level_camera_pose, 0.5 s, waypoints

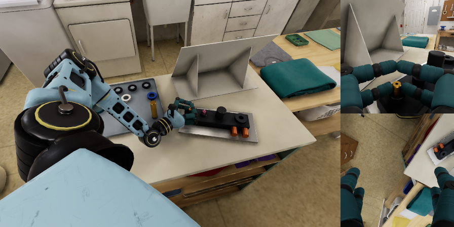R 476 110 132, 0 100 0, -69 0 72, 112, tips 19 -66 131, 19 66 131, -19 66 131, -19 -66 131. L 93 508 437, 76 -2 65, 65 0 -76, 0, tips 18 6 108, 19 -7 109, -19 -13 108, -19 12 109. Base. Head 46 52. Camera 598, 0 79 61, 100 0 0
R619527283500600500431500572112t500500500i500500500m500500500r500500500 L523627359576498565565500424000t500500500i500500500m500500500r500500500 B500500500 E500500

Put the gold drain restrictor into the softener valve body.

R619528283500600500431500572112 L523627359576498565565500424024t500515501i500487501m500493501r500508501 E495499
